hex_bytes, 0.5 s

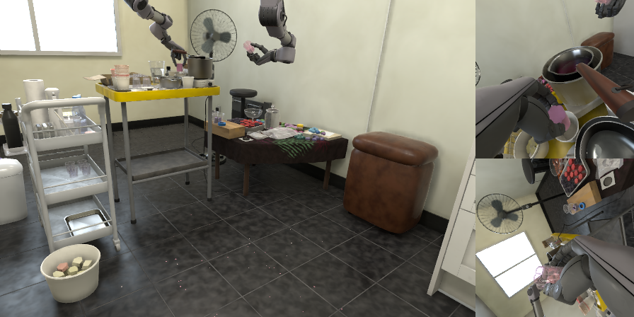R 73 24 1793, -81 -51 29, -26 76 60, 31, tips 15 24 124, 23 70 125, 5 71 124, -12 43 55, -28 40 51. L -340 131 1944, 10 98 -16, -84 0 -53, 26, tips 15 -27 124, 22 -69 125, 5 -68 125, -12 -43 56, -28 -41 50. Base. Camera 1009, 1 34 94, 100 -4 0

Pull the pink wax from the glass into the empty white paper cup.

800800800800800800D4E8008008008008008008008008008008008008008008007D67D18AE8067C4859E27800800800800800800800800800800800800800800800800800800
